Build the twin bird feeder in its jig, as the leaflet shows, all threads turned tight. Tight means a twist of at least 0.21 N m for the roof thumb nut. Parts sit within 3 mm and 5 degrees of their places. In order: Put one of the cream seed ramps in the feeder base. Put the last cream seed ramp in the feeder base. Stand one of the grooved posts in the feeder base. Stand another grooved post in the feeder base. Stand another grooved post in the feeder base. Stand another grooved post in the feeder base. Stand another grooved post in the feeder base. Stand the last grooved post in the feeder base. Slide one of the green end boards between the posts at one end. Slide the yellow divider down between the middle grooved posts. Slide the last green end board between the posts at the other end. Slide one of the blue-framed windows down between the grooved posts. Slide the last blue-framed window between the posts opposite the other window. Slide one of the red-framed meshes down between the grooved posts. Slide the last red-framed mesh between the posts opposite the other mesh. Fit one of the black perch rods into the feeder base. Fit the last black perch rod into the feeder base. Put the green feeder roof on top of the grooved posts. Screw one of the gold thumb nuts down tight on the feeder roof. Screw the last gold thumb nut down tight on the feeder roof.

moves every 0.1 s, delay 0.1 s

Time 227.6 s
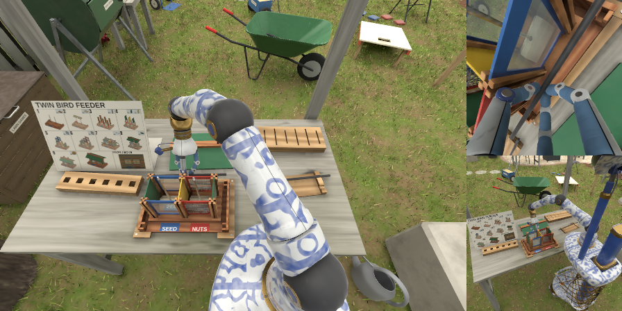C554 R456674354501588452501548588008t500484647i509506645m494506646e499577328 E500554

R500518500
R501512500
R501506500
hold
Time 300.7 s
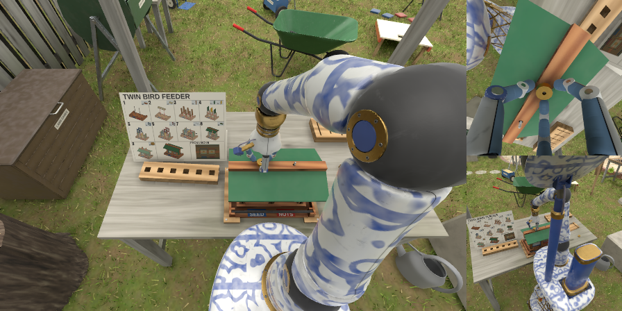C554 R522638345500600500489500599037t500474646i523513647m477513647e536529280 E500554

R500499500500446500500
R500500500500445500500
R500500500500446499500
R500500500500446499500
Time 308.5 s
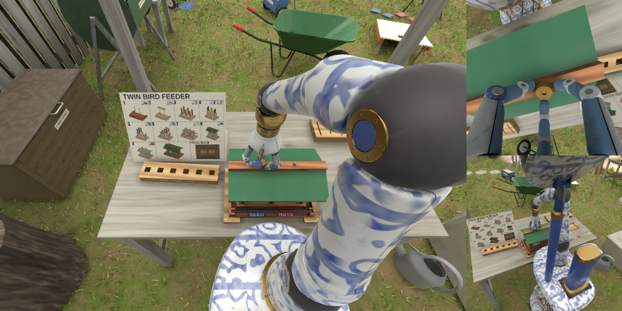C554 R522638345500600500425500566037t500474647i523513647m477513647e536529280 E500554

R500500500500447500500
R500500500500446499500
R500500500500446499500
R500500500500446500500
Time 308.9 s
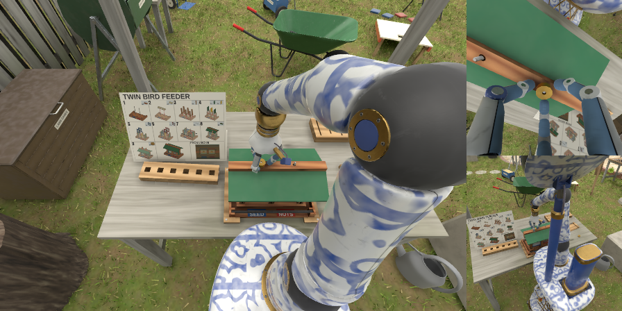C554 R522638345500600500401500489037t500474647i523513647m477513647e537529280 E500554

R501500500500446500500
R500500500500446500500
R500500500500447500500
R500499500500453500500
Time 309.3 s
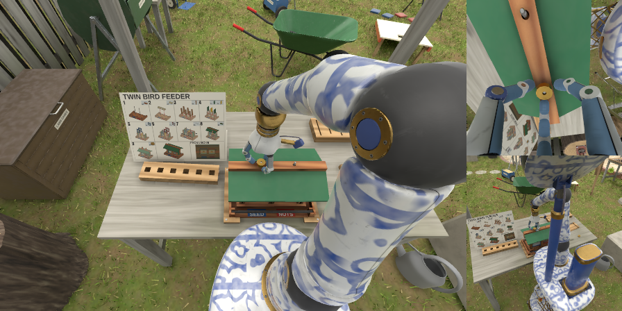C554 R522638345500600500441500419037t500474647i523513647m477513647e537529280 E500554

R500499500501462500500
R500500500501474500500
R500500499500485500500
R500500500500493500500e504500501
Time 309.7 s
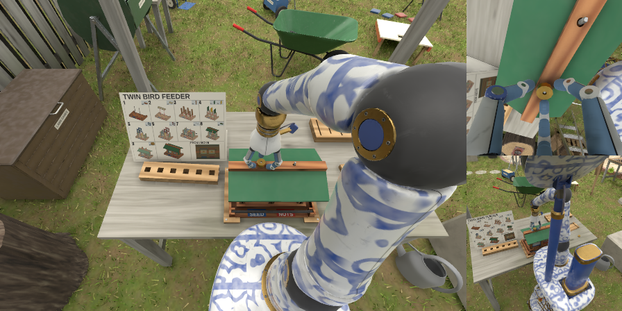C554 R522638345500600500495500400037t500474647i523513647m477513647e537529280 E500554

hold
hold
hold
hold
hold
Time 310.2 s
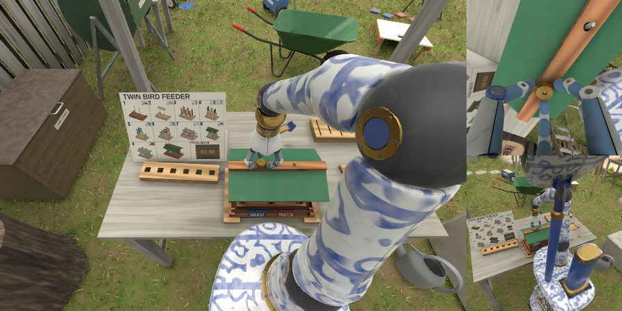C554 R522638345500600500502500400037t500474647i523513647m477513647e538529280 E500554

Rt500505500i495497500m505497500
R500500500500501500500
R500500500500504500500t500505500i495497500m505497500
R500500500500508500500t500505500i495497500m506497500
R500499500500519500500t500505500i495497500m506497500
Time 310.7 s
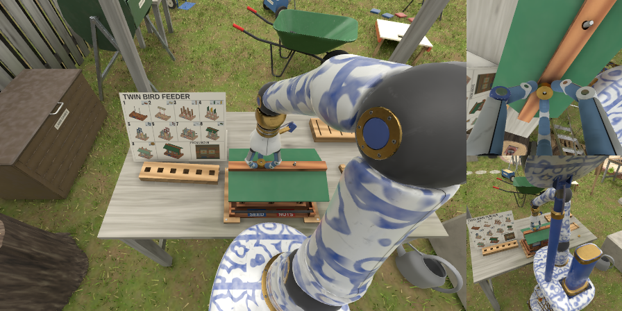C554 R522638345500600500497500400027t500479647i519511647m482511647e538529280 E500554

R500499500500532500500t500505500i499500499m502499499
R501500500500543500500t500504498i493497497m506496497
R501500499499551500500t500510495i485493492m513491492
R500500499499555501500t500515492i478489488m520487488
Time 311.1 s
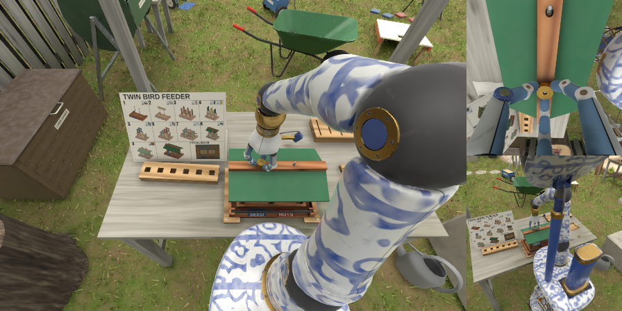C554 R522638345500600500446500416023t500481647i518510647m483510647e538529280 E500554

R500500499500555500500t500516492i479489488m522488487
R500499499500555500500i479489488
R500499500500555500500
R500499499500555500500
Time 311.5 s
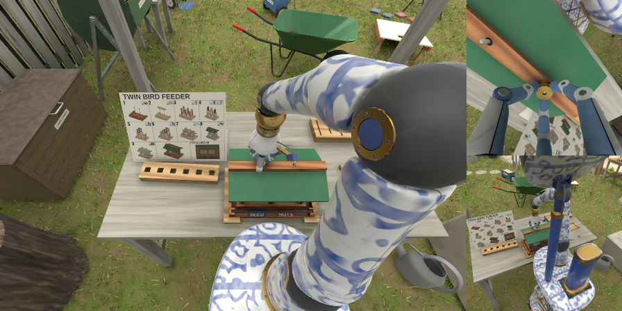C554 R522638345500600500401500485021t500482646i516509647m484508647e538529280 E500554

R500499499500555501500m521490488
R500499500500555501500
R499499500500556500500
R499499500500556500500
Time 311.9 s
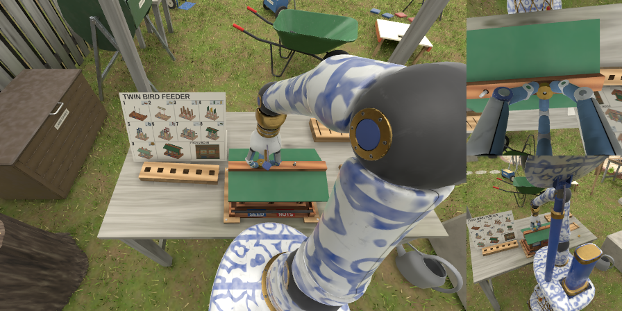C554 R522638345500600500423500564021t500482646i517509647m484509647e537529280 E500554

R499499500500555501500
R499499500500555501500
R499499500500555500500
R499499500500555500500
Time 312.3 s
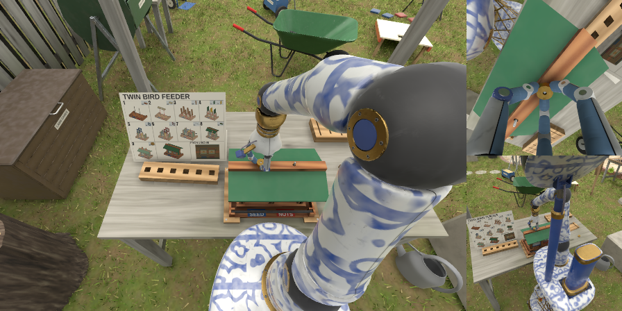C554 R522638345500600500498500600021t500482646i517508647m485509647e536529280 E500554

R499499501500555501500
R499499501501556501500i478491488m519487488
R500499501500555500500i477495488m518484487
R500498500500551500500t500510495i482503493m509483492
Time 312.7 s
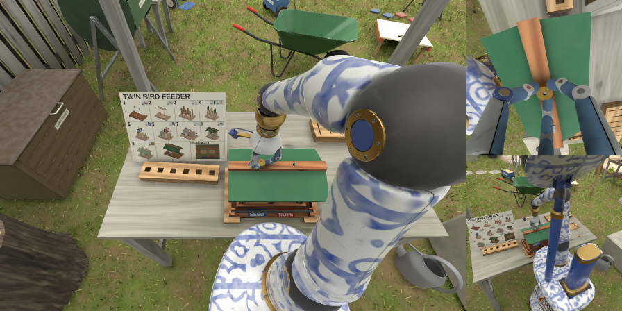C554 R522638345500600500573500568020t500483646i518502646m488515646e536529280 E500554

R501498501500547500500t500511495i479503492m510480491
R501498500500541500500t500513493i477503490m511478489
R501499500501536500500t500515493i475503489m513476488
R501499499501529500500t500515492i474504488m512474487
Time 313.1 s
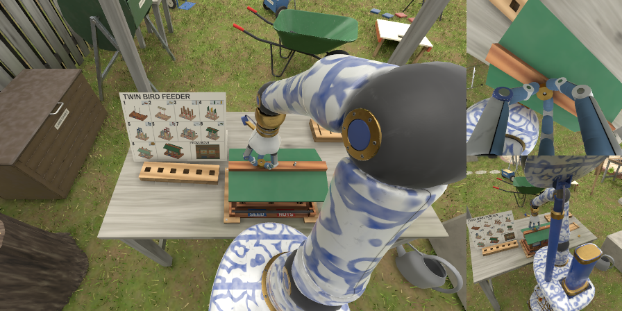C554 R522638345500600500600500508020t500483646i518502646m488515646e536529280 E500554

R501498499500523500500i474506489m511473487
R500498499500516500500i474507489m510472487
R500498499500510500500
hold
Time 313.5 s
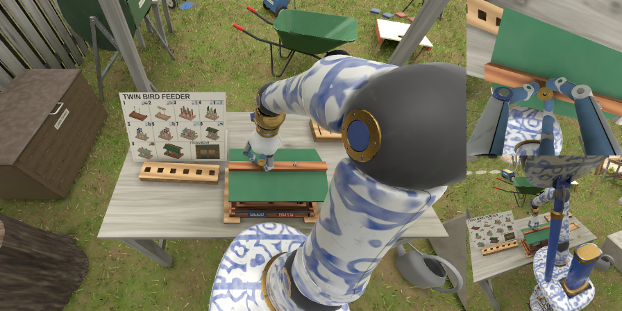C554 R522638345500600500598500478021t500483646i518501646m489516646e535529280 E500554

hold
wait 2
Rt501508496i489500495m509488494
Rt500499500i501500500m501500500
Ri501501500m499500500
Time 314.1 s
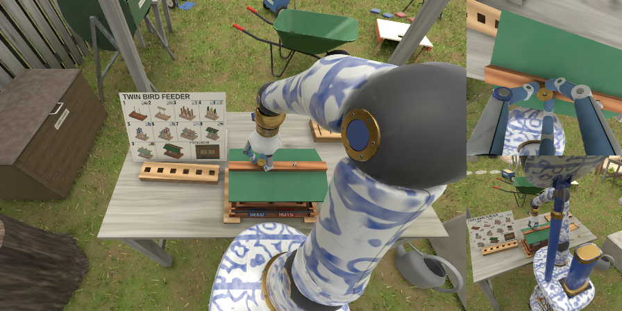C554 R522638346500600500597500476021t500482646i518500645m489517646e535529280 E500554

Rt500499500i501502500m497500500
R501499499t500499500i500503500m497500500
Rt500498500i500503500m497500500
Rt500492500i505508500m492500500
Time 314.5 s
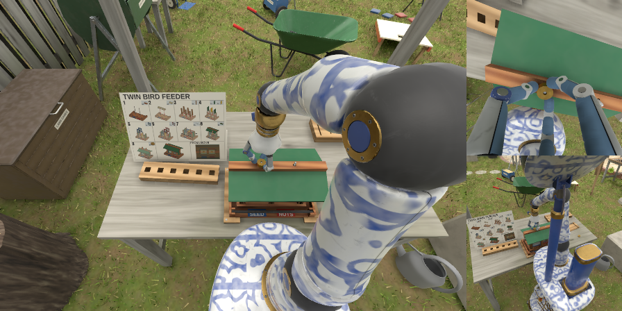C554 R522638345500600500597500475027t500480646i521501646m486518646e535529280 E500554

Rt500492500i505511500m492498500
Rt500495500i504512500m493497500
Rt500499500i500506501m496497500
hold
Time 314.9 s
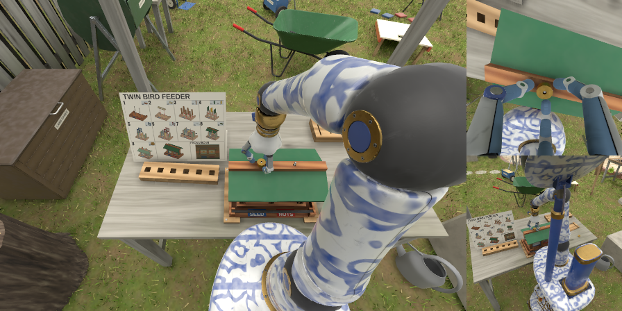C554 R522638345500600500597500475039t500472646i525513646m478515647e535529280 E500554

R500500500m499499500
hold
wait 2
R500494500t500497500i502502500m497501500
R500486500
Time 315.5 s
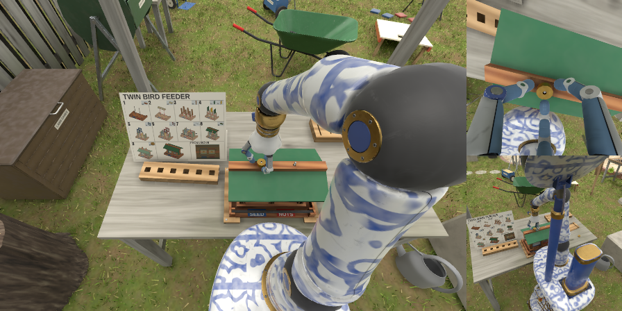C554 R522638345500600500597500475038t500473646i524513647m477514647e535529280 E500554

R500478500
R501473500
R503472500500499500500
R506475500500497500500
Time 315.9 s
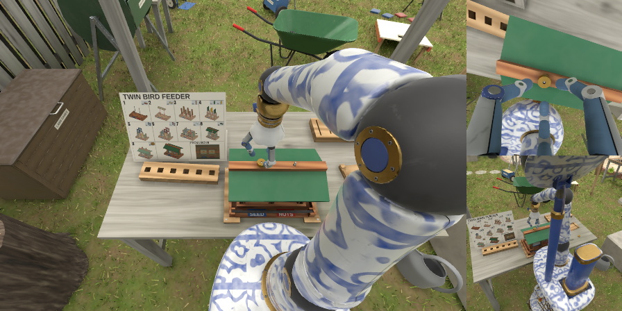C554 R522627345500600500597500476044t500470646i526515647m474515647e536528275 E500554

R513483502499492500500
R523492503499487500500
R536502502500480500500
R547509500500473500500
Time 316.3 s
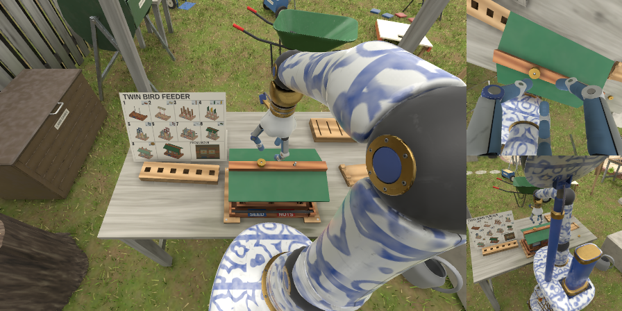C554 R531621346500600500600500491044t500470646i526515647m474515647e537528271 E500554

R555513498500468499500
R559514497500466499500
R560514495500465499500
R561514493500464499500
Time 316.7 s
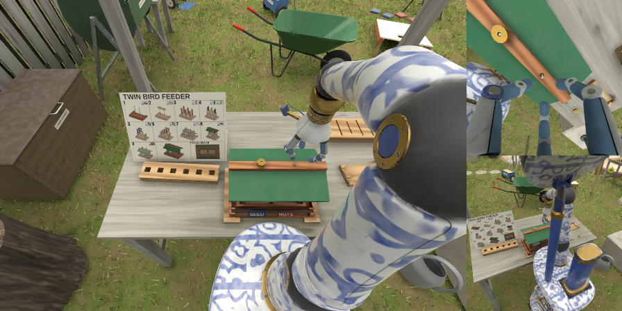C554 R555627345499600500592501539044t500470646i526515647m474515647e540528274 E500554

R561514492500464499500
R560514491500464499500
R560514490500464498500
R560514490500464498500
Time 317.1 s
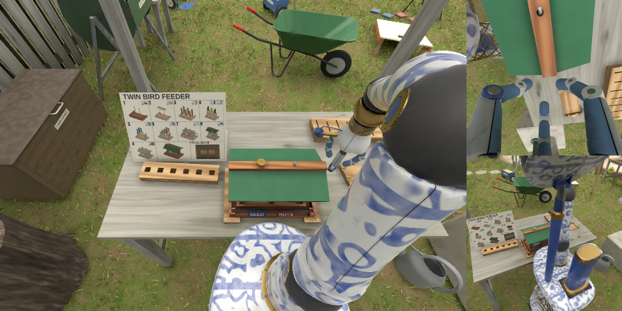C554 R582633342499600500558501581044t500470646i526515647m474515647e545530280 E500554

R560514489500464499500
R560514489500465499500
R560514489500465499500e534513513
R559515489500464499500
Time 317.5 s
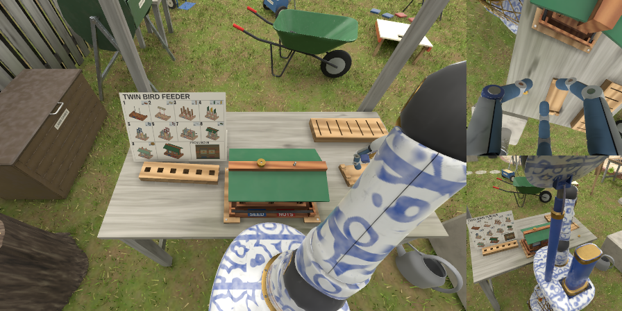C554 R608640337499600500508500600044t500470646i526515647m474515647e556534289 E500554

R558518488500465499500
R556523489500466499500
R552531490501469499500
R546540491501473498500
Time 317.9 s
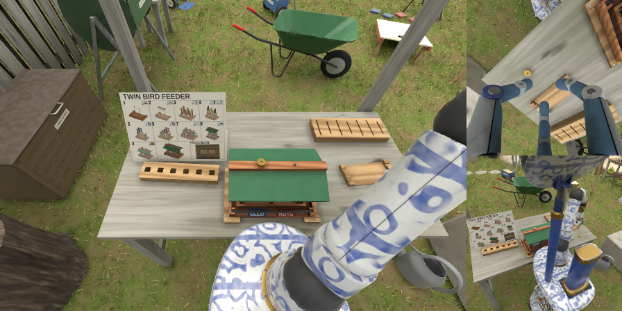C554 R633649332499600499456500590044t500470646i526515647m474515647e574542294 E500554

R536548493500478498500
R526552496500484499500
R516549498501490499500
R508542500501494499500
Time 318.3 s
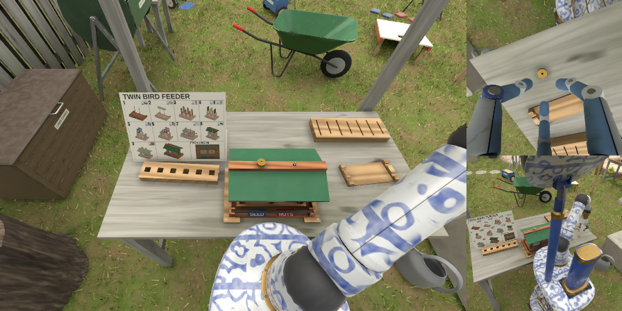C554 R648670328499600499432500573044t500470646i526515647m474515647e591556296 E500554

R503530501
R501520502
R500510501
hold
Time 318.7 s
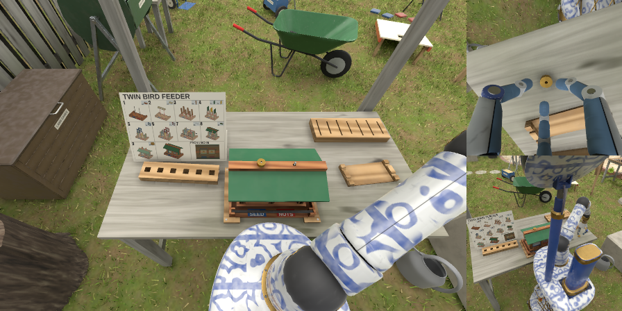C554 R650682328499600500429500571044t500470646i526515647m474515647e598564298 E500554

hold
hold
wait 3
R498504502
R497510504
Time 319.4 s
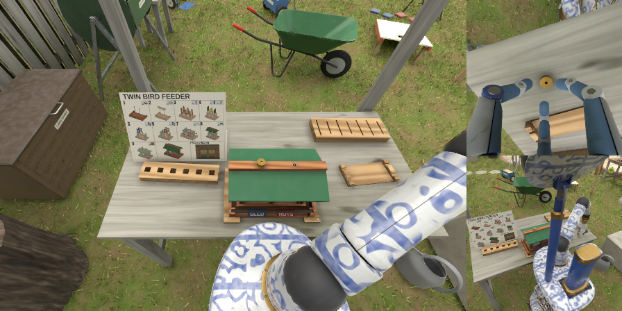C554 R650682329500600500429500571044t500470646i526515647m474515647e598564298 E500554

R498517504
R499520502
R499518500
R500513500
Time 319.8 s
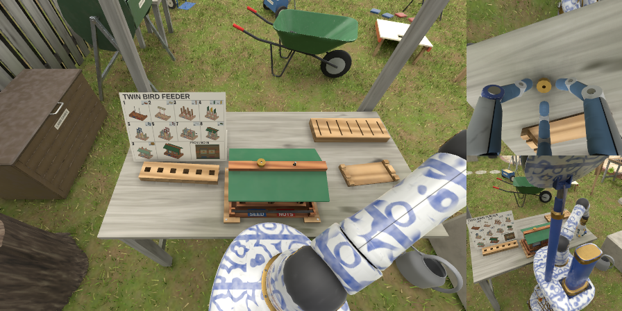C554 R649689330500600500429500571044t500470646i526515647m474515647e600568300 E500554

R500507500
hold
hold
Rt500502500i497498500m502499500
Rt500505500i496497500m504497500
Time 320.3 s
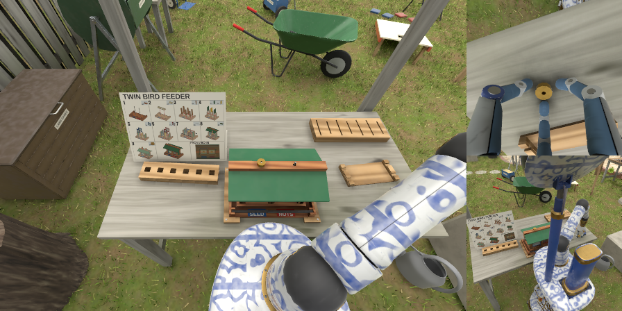C554 R649693330500600500429500571044t500470646i526515647m474515647e601571301 E500554

Ri496497500
Rt500505500i495497500m504497500
Rt500505500i495497500m504498500
Rt500505500i495497500m504498500
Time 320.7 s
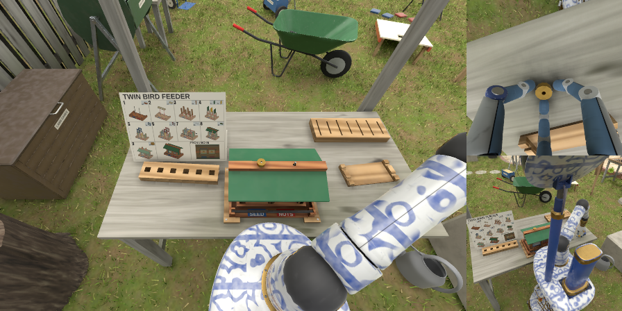C554 R649692330500600500429500571034t500475646i522512647m478512647e601571301 E500554

Rt500505500i495497500m505498500
Rt500505500i495497500m504498500
Rt500499500i499500500m504497500
Rt500501499i497498498m502499499
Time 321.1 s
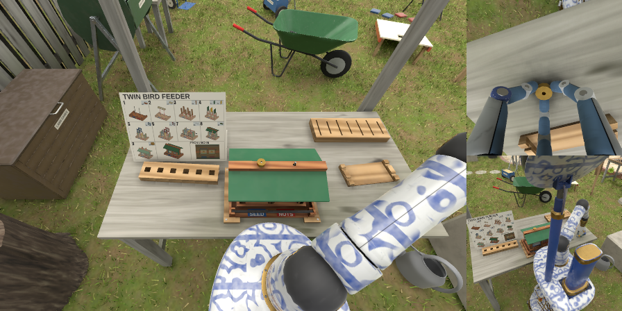C554 R649692330500600500429500571024t500480647i517510647m482510647e601571301 E500554

Rt500507497i491494495m508495496
Rt500514494i484490491m514492492
Rt500512495i486491493m513493493
hold
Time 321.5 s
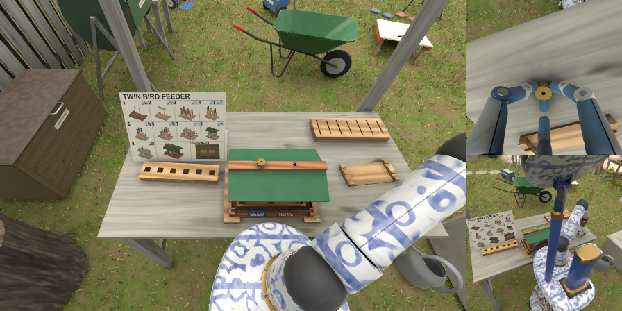C554 R649693330500600500429500571022t500480646i515509646m484509646e601571301 E500554

hold
R500493500
R500485500500499500500
R497472500500498500500
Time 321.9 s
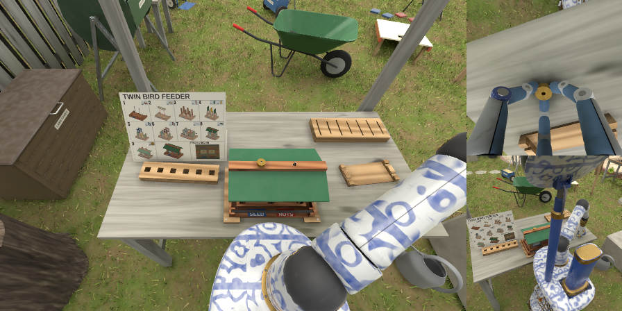C554 R649691330500600500429500571021t500480646i515509646m484509646e600570301 E500554

R493460501500496500500
R483452503500490500500t500512495i487490492m513492493
R472450505499484500500t500514494i485489491m515491492
R460455507499477500500t500515493i483488490m516490491
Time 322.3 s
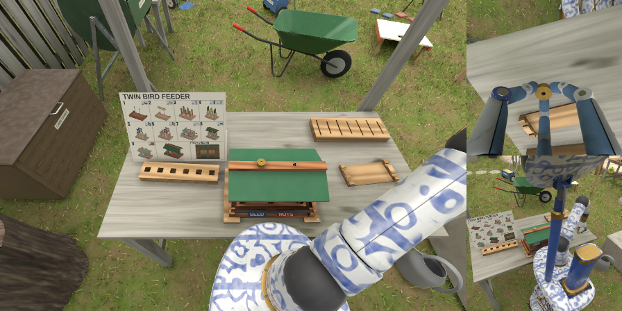C554 R645675330500600501424500565021t500480646i515509646m484509646e593558297 E500554

R451462508500472501500t500516492i482488489m517490490
R447467508500469501500
R445469509499468501500
R444470510499468501500
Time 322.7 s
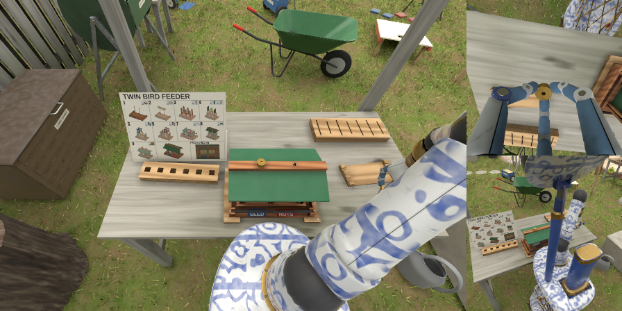C554 R625658334501600501405501530021t500481646i515509646m485509646e578543291 E500554

R445470510500468501500
R445470509500467501500
R445470509500467501500
R444470509499468501500t500515493i483487489m516489490
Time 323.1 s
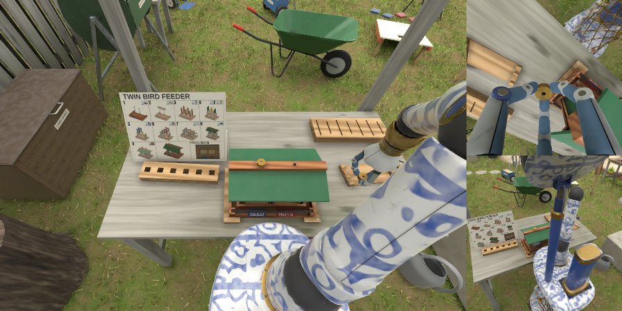C554 R601644338501600501402501481021t500481646i515509646m485509646e562534283 E500554

R444470510499468501500
R444470510500467501500
R445470509500467501500
R447472509500469501500
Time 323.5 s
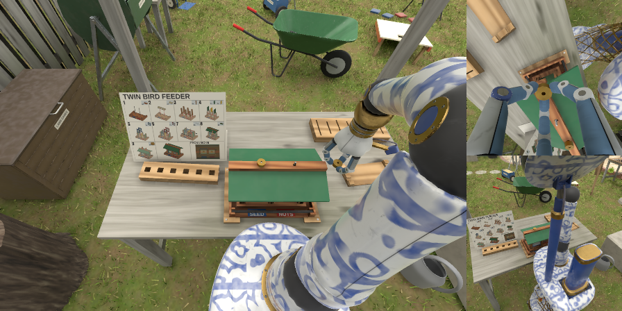C554 R576631341501600501423501436021t500481646i515509646m485509646e547529275 E500554

R451475509500472501500
R458484508499476501500
R467496506499480501500
R481509504500488501500
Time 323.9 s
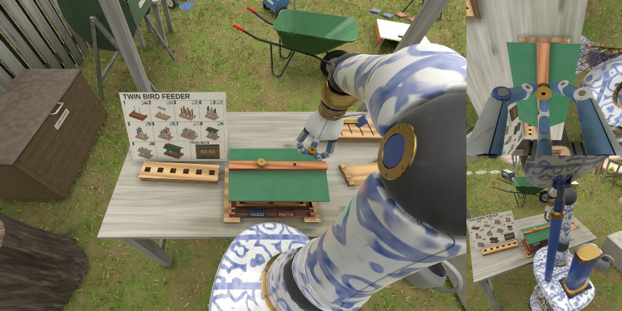C554 R555621345501600501456501410021t500481646i515509646m485509646e539528271 E500554

R492517502
R498517500500499501500t500513494i486488491m513491493
R500512500t500515494i484487490m515490492
R500506500t500513494i486488491m513491493
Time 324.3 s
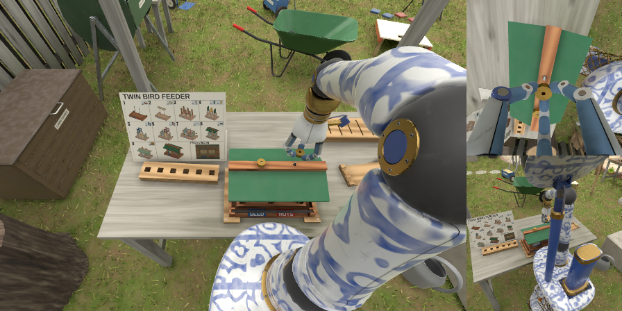C554 R550626345500600500466500406021t500481646i515509646m485509646e540528273 E500554

Rt500512495i488490493m510492495
hold
hold
hold
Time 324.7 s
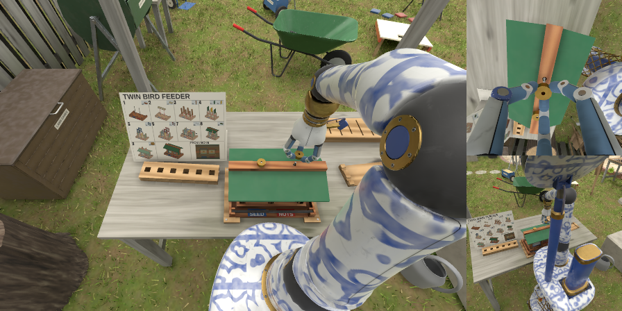C554 R550628345500600500466500406021t500480647i516508646m484509646e541528274 E500554

hold
hold
R500505500
R499510499
R499512499
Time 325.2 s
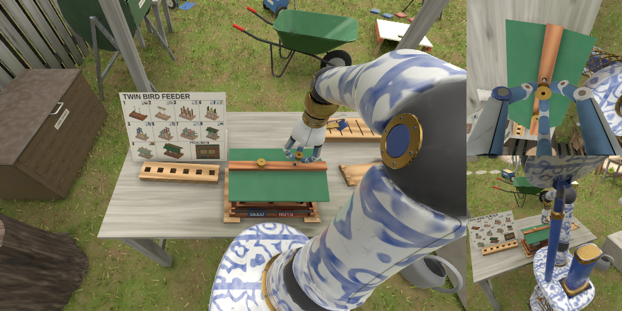C554 R550630345500600500466500406021t500480647i516508646m484509646e541528274 E500554

R499512499
R499509500
R500507500
R500506499
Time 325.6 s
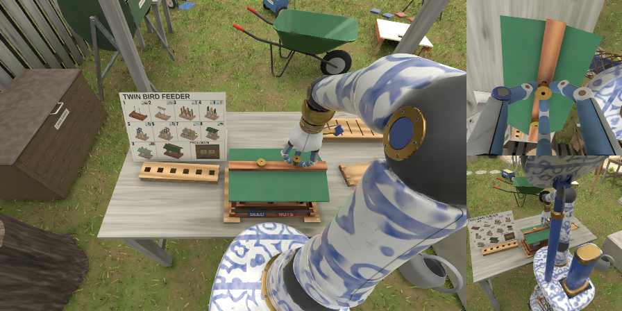C554 R549634345500600500466500406021t500480647i516508646m484509646e543529276 E500554

R500506500
R500506500
R500505500
R500503500
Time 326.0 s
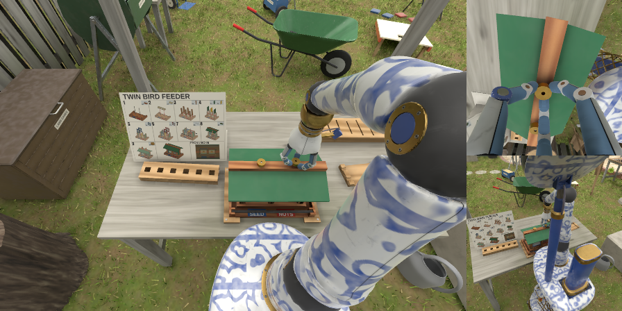C554 R549637345500600500466500406021t500480647i516508646m484509646e544529278 E500554

Rt500513494i488489493m511491494
Rt500515493i486488492m513490493
Rt500516492i484487490m515489491
Rt500517492
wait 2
R499501500500508500500
R499501500500518500500t500515493m514489492
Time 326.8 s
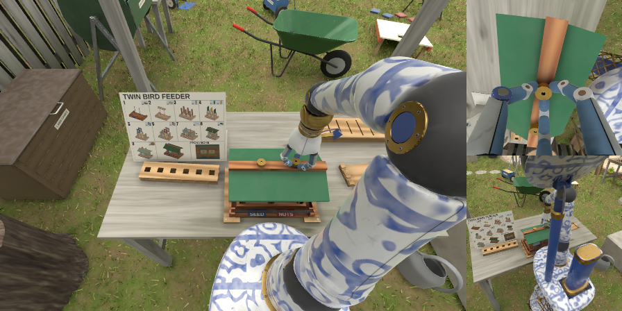C554 R549638345500600501464501407021t500481646i516508646m485509646e544529278 E500554

R500501500500530501500
R500501500500541501500i485488491m512489492
R499501501500548500500
R499501501499552500500
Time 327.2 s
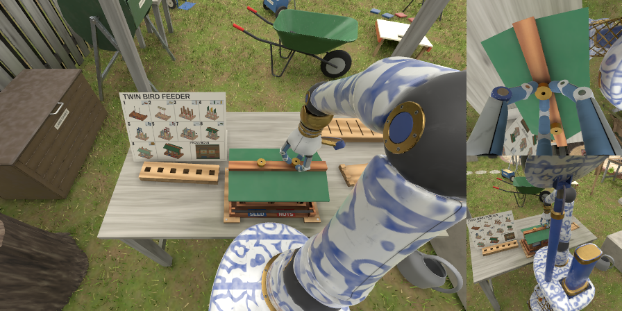C554 R549638345500600501423501436021t500480646i516508646m485509646e544529278 E500554

R499500501500554501500
R500500501500554501500i485490491m511489493
R500500500500554501500
R500500501500554501500
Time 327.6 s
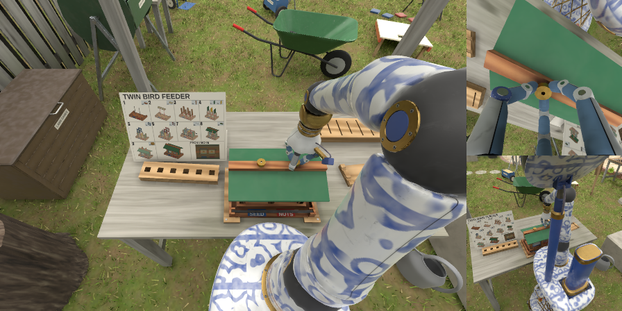C554 R549638346500600500401500512021t500480646i516508646m485508646e543529278 E500554

R500500501500553500500
R500500501500553500500
R500500501500553501500
R500500500500553501500
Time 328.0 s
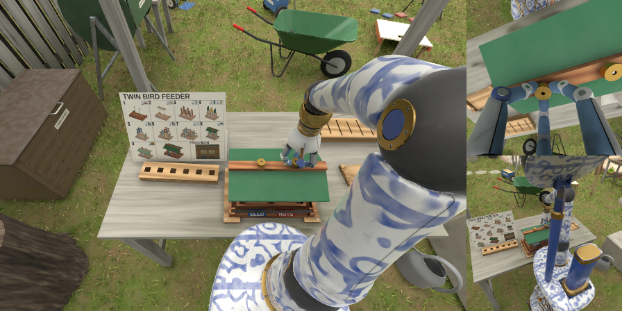C554 R549638346501600500441500581021t500480647i515508646m484508646e543529279 E500554

R500500500500554500500i487489492m512490493
R500500500500554500500
R501500500501553501500
R501500500501553501500
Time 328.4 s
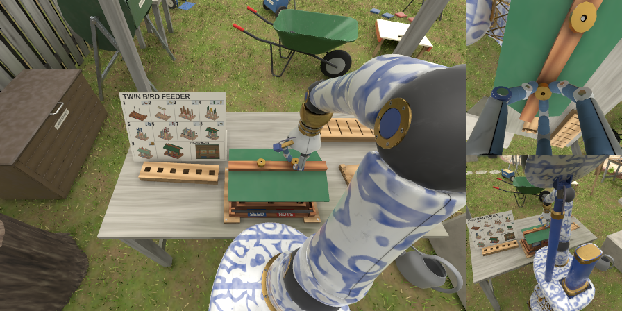C554 R550638346500600500519500598021t500480646i515508646m484508646e543529279 E500554

R500500500500553500500
R500500500500553500500
R500500500500553500500
R500500499500554500500
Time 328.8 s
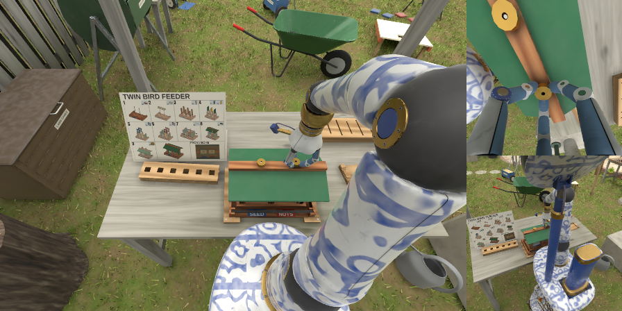C554 R550638346500600500585500553021t500480646i515508646m484508646e542529279 E500554

R500500499501554500500
R500500499501553500500
R499499500500553501500
R499500500500553501500
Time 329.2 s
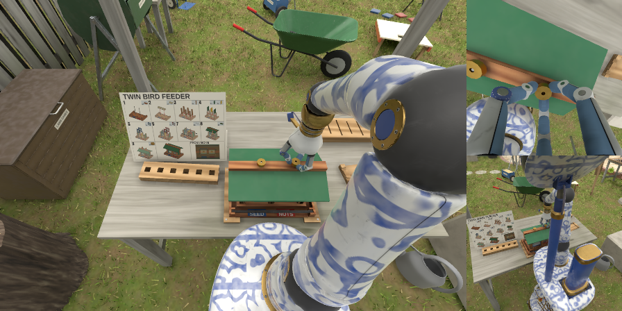C554 R550638345500600500597500474021t500480646i516508646m484509646e542529279 E500554

R499500500500553500500
R499499500500552500500
R499500500500546500500
R499500500500538500500
